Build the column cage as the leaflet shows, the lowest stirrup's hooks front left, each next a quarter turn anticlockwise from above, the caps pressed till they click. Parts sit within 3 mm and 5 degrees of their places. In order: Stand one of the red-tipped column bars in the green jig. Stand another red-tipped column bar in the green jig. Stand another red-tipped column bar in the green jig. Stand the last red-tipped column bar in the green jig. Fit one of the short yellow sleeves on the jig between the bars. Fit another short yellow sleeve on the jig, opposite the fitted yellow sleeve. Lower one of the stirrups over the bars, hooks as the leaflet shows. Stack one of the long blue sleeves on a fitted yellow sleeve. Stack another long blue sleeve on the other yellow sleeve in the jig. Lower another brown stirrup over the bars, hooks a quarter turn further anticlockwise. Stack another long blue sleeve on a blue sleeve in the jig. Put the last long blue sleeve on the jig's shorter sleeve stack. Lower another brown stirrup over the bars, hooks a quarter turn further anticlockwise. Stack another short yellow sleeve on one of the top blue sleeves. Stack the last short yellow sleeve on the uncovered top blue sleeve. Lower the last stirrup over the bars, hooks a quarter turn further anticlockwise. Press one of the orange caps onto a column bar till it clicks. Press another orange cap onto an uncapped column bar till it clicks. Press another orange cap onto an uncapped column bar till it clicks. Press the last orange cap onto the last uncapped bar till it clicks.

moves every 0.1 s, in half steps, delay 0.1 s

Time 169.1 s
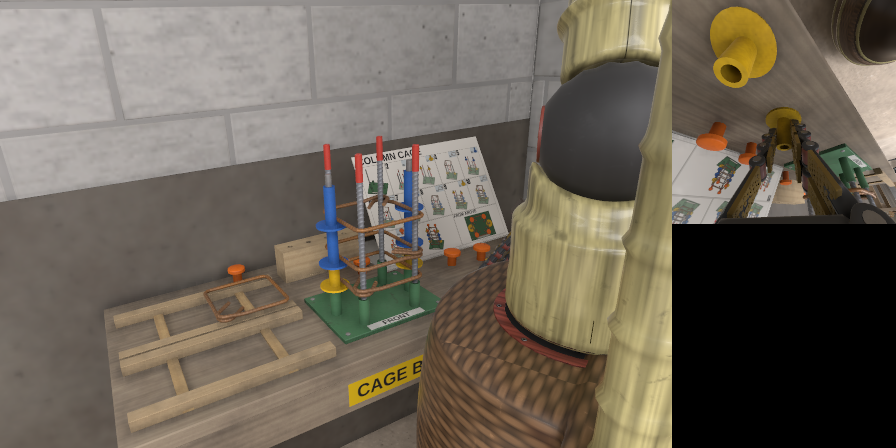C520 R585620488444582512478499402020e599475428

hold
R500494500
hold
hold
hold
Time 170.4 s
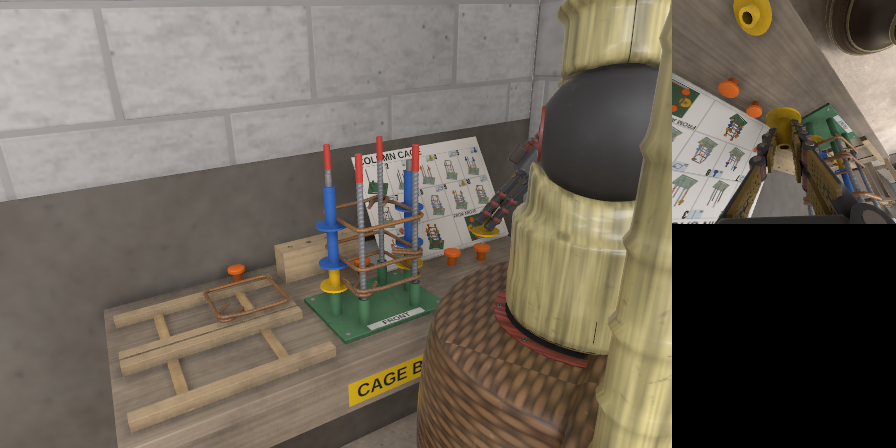C520 R580586487445583513476500403019e589451414

R422376477499506503500
R419376478499508503500
R416380477499508503500
R416380477501508502500
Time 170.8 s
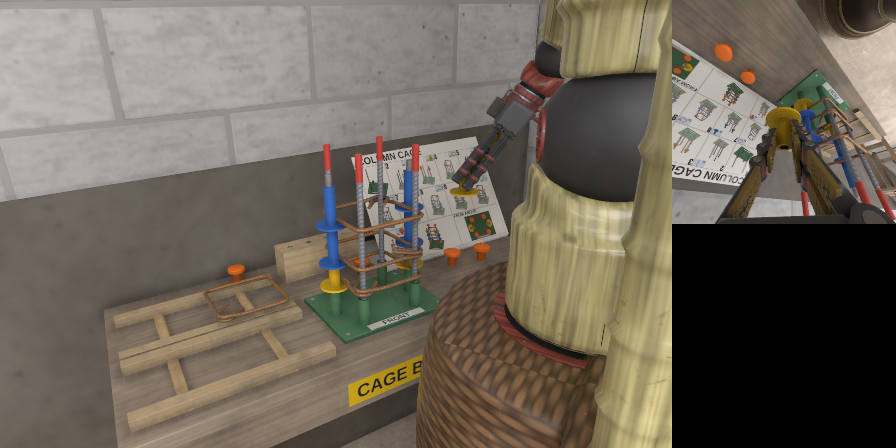C520 R567565484446583516471500404019e578435398

R416382477501508502500
R414390478499508503500
R416420477499508503500
R426458480499506503500
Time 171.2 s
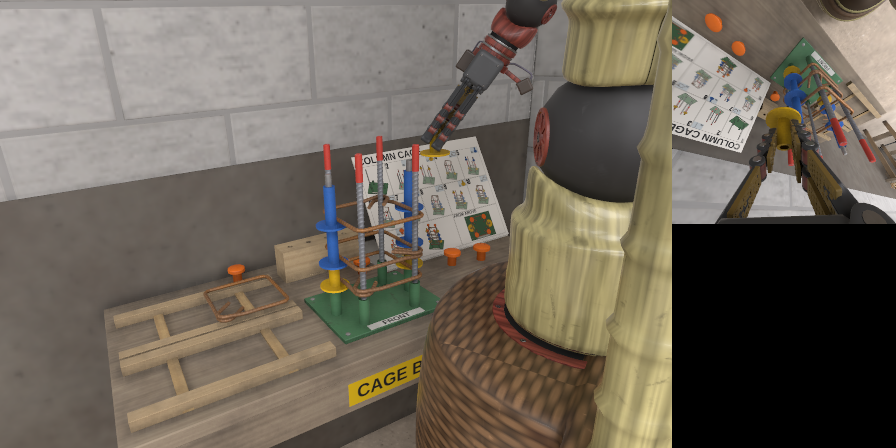C520 R548539480447582520464500407019e568424380

R451500485501504502500
R480522493
R497522497
hold
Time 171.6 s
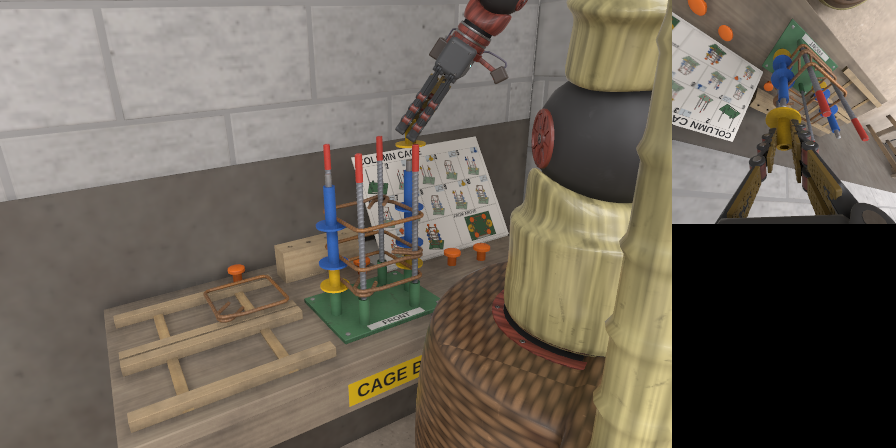C520 R537536477448582522461500408019e565422375

R501496497
hold
hold
R501496497
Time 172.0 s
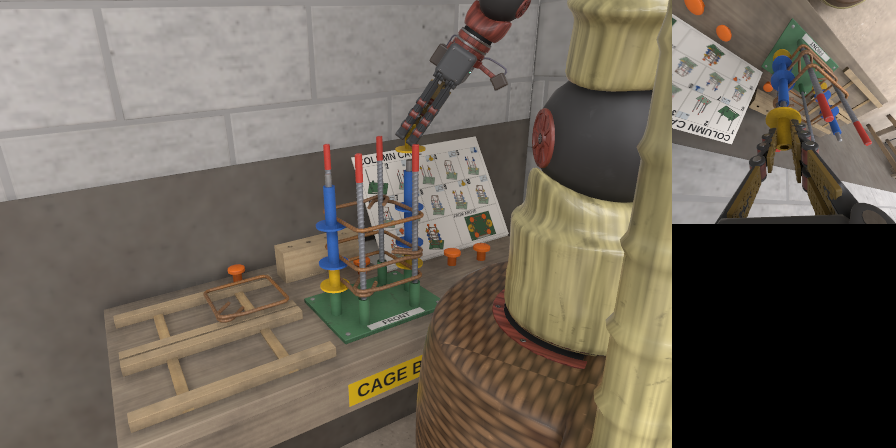C520 R537539477447582522461500408019e565423376

hold
hold
R501496497
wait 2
R499508496
